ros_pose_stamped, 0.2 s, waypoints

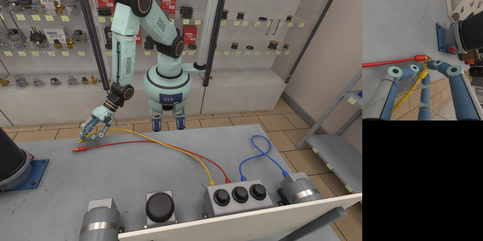R 406 -404 895, 55 -62 -56, -48 -78 40, 15, tips 0 -7 144, 15 9 147, -14 17 148. Base. Camera 953 -137 1480, -71 17 -68, 17 98 7
pose: {position: {x: 0.4055, y: -0.4039, z: 0.8947}, orientation: {x: 0.869, y: -0.151, z: 0.370, w: 0.292}}
gripper: {position: 0.0149}
thumb: {thumb_x: 0.0000, thumb_y: -0.0065, thumb_z: 0.1445}
index: {index_x: 0.0151, index_y: 0.0088, index_z: 0.1469}
middle: {middle_x: -0.0145, middle_y: 0.0169, middle_z: 0.1479}
base: {forward: 0.0000, left: 0.0000, turn_left: 0.000}

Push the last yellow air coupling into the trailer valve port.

pose: {position: {x: 0.3874, y: -0.3538, z: 0.8970}, orientation: {x: 0.874, y: -0.116, z: 0.382, w: 0.277}}
gripper: {position: 0.0000}
thumb: {thumb_x: 0.0000, thumb_y: 0.0065, thumb_z: 0.1370}
index: {index_x: 0.0151, index_y: 0.0087, index_z: 0.1469}
middle: {middle_x: 0.0003, middle_y: -0.0034, middle_z: 0.1373}
base: {forward: 0.0002, left: 0.0000, turn_left: 0.000}
